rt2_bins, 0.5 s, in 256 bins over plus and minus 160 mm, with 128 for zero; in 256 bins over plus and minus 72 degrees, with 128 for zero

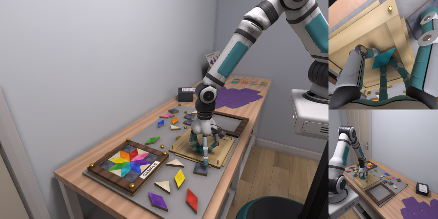R 476 258 34, 0 0 -100, 100 7 0, 35, tips 0 -26 147, 107 -35 134, 14 19 146, -15 22 147, -107 -35 134. Base. Camera 296 937 520, 43 -81 -40, -89 -46 -3

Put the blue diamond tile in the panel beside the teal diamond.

0 128 128 140 128 128 128 176 128 121 128 130 127 126 133 134 129 124 133 128 126 127 126 128 128 128
